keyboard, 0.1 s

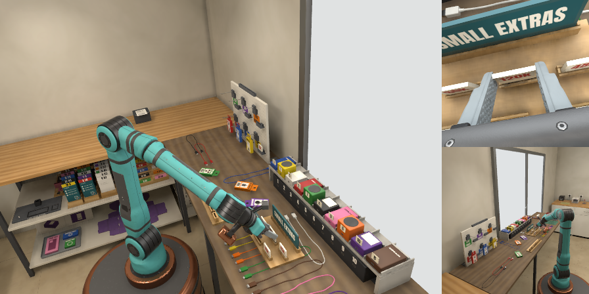R 97 894 920, 62 75 22, 33 0 -95, 45. Camera 1759, -5 48 88, 99 11 0

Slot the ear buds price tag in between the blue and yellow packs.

> a14 r15 w7 q2 x6
